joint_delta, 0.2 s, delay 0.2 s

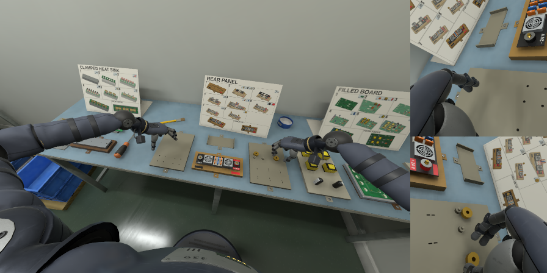R joints 48 59 -59 95 87 -52 -29, 539 -263 881, 0 0 -100, 59 80 0, 33, tips 15 22 124, 24 71 125, 6 71 125, -10 40 66, -21 39 59. L joints 74 72 -94 106 88 -36 -14, 501 295 893, 0 0 -100, -72 69 0, 96, tips 15 12 123, 23 -106 124, 6 -106 125, -10 -40 66, -22 -39 59. Torso joints 719. Base. Camera 126 15 1427, 64 13 -76, 19 -98 0

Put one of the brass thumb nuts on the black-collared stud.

R518480482451537493433501t500500500i500501500m500501500r500500500l500500500 Lt500500500i500500500m500501500r500500500l500500500 B500500500
